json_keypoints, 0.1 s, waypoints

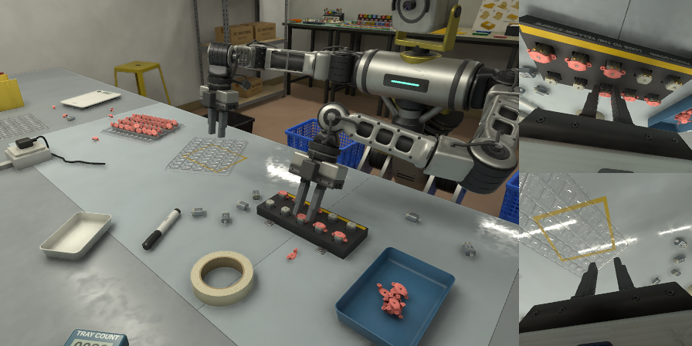R 447 -379 110, 17 0 -98, 0 100 0, 31. L 528 -8 45, 42 0 -91, 0 100 0, 23. Base. Camera 1046 353 486, -64 -60 -48, -68 73 -2
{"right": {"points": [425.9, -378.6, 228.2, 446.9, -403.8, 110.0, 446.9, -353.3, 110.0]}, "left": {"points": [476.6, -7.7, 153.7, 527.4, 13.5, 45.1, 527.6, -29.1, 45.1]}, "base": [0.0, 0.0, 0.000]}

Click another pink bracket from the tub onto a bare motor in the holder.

{"right": {"points": [426.4, -378.3, 228.3, 446.7, -403.5, 110.0, 446.7, -353.0, 110.0]}, "left": {"points": [476.6, -7.5, 160.0, 527.5, 2.2, 51.4, 527.5, -17.8, 51.4]}, "base": [0.1, 0.0, 0.000]}
